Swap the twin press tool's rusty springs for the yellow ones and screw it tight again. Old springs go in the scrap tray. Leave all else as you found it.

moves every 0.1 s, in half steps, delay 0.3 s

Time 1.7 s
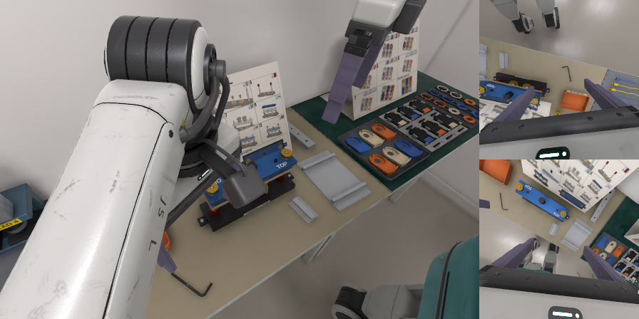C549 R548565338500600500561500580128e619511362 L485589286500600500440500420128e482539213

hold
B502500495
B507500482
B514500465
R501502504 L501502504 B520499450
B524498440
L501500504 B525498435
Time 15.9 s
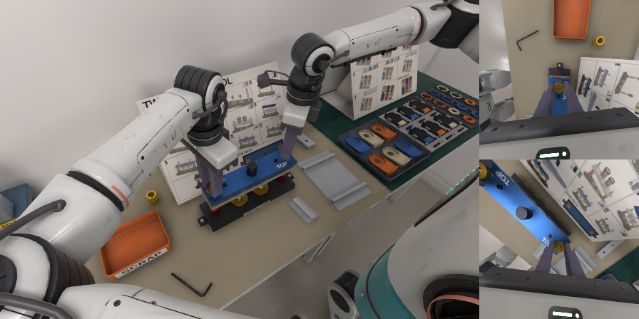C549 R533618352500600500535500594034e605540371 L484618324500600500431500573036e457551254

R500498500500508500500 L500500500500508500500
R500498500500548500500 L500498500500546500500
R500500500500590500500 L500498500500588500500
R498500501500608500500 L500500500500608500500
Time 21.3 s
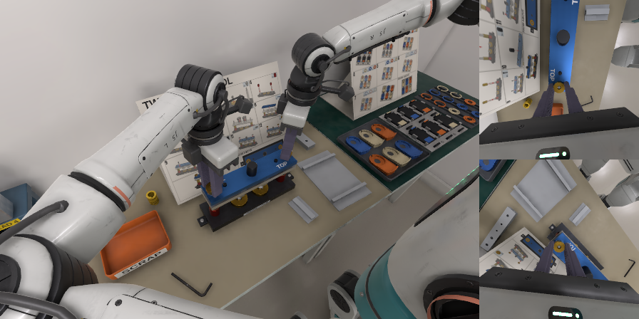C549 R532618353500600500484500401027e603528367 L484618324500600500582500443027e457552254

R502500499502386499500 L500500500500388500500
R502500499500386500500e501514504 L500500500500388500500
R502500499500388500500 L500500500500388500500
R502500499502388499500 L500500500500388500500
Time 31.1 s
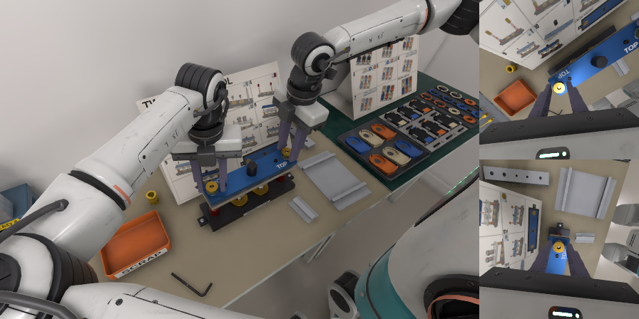C549 R533618352500600500531500405039e604531368 L484617324500600500599500487039e458552254

R500498500501612502500 L500500500500612500500
R500500500500612500500 L500500500500610500500
R500500500500610500500 L500500500500610500500
R499500498500610500500 L500500500498612501500e500494500
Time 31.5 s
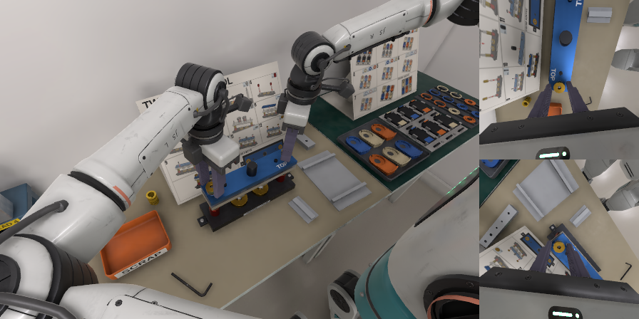C549 R533617352500600500449500414039e603526366 L484618324500600500555500417039e457553254

R500500500500612500500e491470480 L500500500498612501500
R500500500500612500500 L500498500500612500500
R500500500500610500500 L500500500500612500500
R500500500500610500500 L500502500500612500500
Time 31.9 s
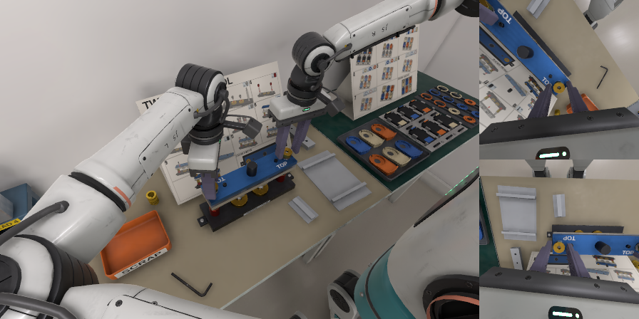C549 R533618352500600500402500481039e601521362 L484617324499600500475500403039e458552254

R500500500500612500500 L500500500500610500500
R500500500500612500500 L500500500500610500500
R500500500500604500461 L500500500500604500461
R500498500500564500500 L500500500500566500500
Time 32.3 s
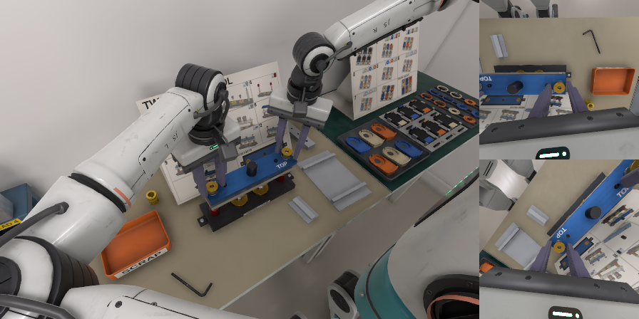C549 R533618352500600500427499569039e599515357 L484617324500600501407500464039e457553254

R500500500500522500500
hold
hold
hold
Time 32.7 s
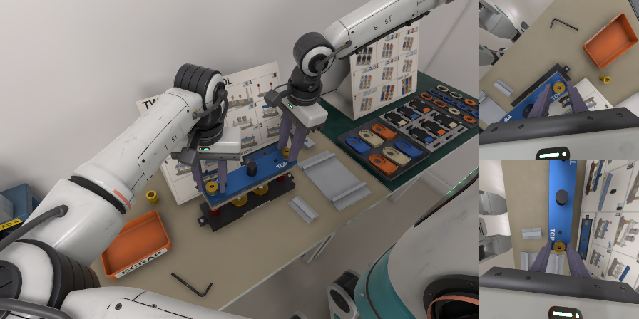C549 R533617352500600501459499591029e597512354 L484617324500600500400500503038e457554254

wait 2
R502500499499454498500e500500500 L500500500500454500500e501492502
R502500499499408498500e511520524 L500500500500408500500
R502500499500392500500 L500500500500392500500
R502500499499392498500 L500500500498390501500
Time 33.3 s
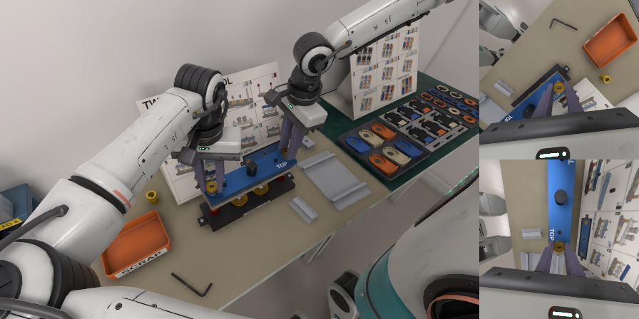C549 R533617353500600501455499589027e597512354 L484617324500600500400500498027e457553254

R502500499499392498500 L500498500500390500500
R502498499500392500500 L500498500500390500500
R502498499499392498500 L500498500500390500500
R502498499499392498500 L500498500500390500500e501494502
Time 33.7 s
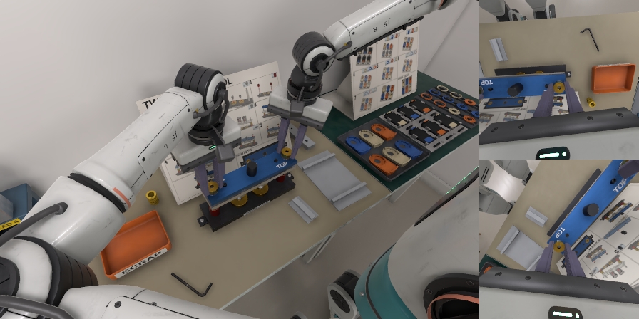C549 R533617353500600501405500530027e600518360 L484617324500600500433500426027e457553254

R502498499500392500500 L500498500500390500500
R502498499500392500500 L500498500500390500500
R502498499499392498500e505520511 L500498500500390500500
R502498499499392498500 L500496500500390500500
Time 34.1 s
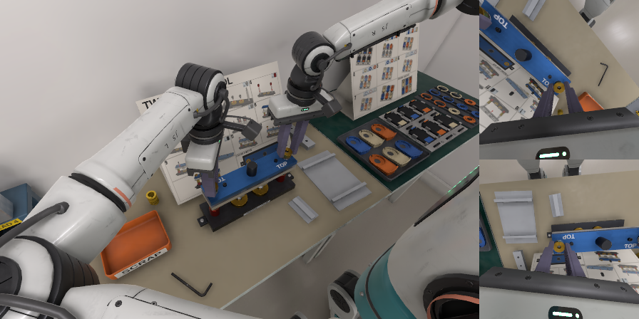C549 R532617353500600500413500450027e603524364 L484617324500600500509500400027e458552254

R502498499500392500500 L500496500500390500500e501490502
R502496499500392500500 L500496500500390500500
R502496499500392500500 L500496500500388500500
R502496499500392500500e500516507 L500496500500388500500
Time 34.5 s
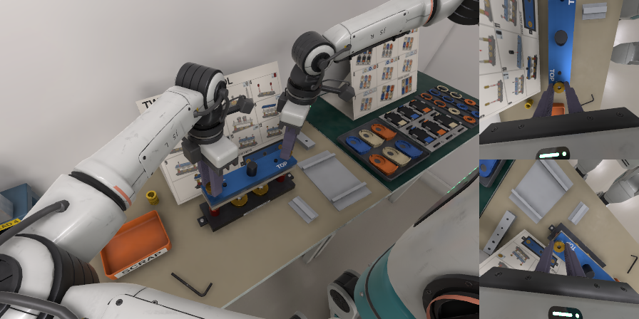C549 R532617353500600500477500403027e604529367 L484617324500600500580500440027e458552254

R502496499500392500500 L500496500500390500500
R502496499500392500500 L500496500500390500500
R502496499500392500500 L500494500500390500500
R502496499500392500500e502510503 L500494500500390500500
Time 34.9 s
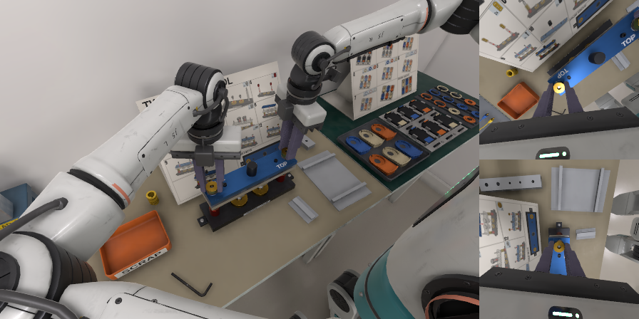C549 R532617353500600500556500417027e604533369 L484617324500600499598500519027e458551254

R502496499500392500500 L500494500500390500500
R502496499500392500500 L500494500500398500500e499490496
R502494499500392500500 L500498500500436500500
R502494499500400500500 L502500499
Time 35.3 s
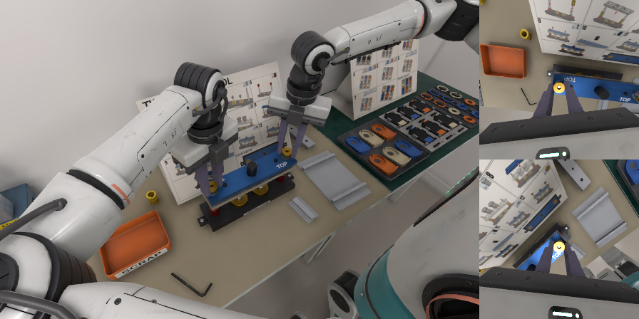C549 R532617353500600500599500484027e604536370 L484617324501600500552500586027e458552254

R502494499500438500500
R500500500500478500500
L500500500500500500500
R500500500
